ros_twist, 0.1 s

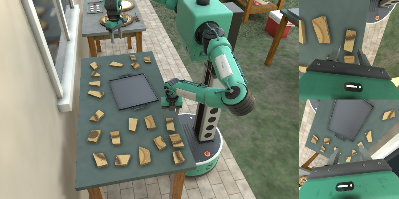R 538 -92 363, -1 0 -100, 69 73 -1, 63. L 299 346 95, 0 -1 -100, -99 15 0, 58. Base. Camera 577 1217 1039, -13 -73 -67, -98 19 -1

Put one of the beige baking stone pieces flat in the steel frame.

right_twist: {linear: {x: 0.113, y: 0.043, z: -0.186}, angular: {x: 0.03, y: -0.03, z: -1.85}}
right_gripper: {position: 0.063}
left_twist: {linear: {x: 0.001, y: -0.003, z: -0.026}, angular: {x: 0.00, y: 0.00, z: 0.00}}
left_gripper: {position: 0.058}
cmd_vel: {linear: {x: 0.000, y: 0.000}, angular: {z: 0.00}}
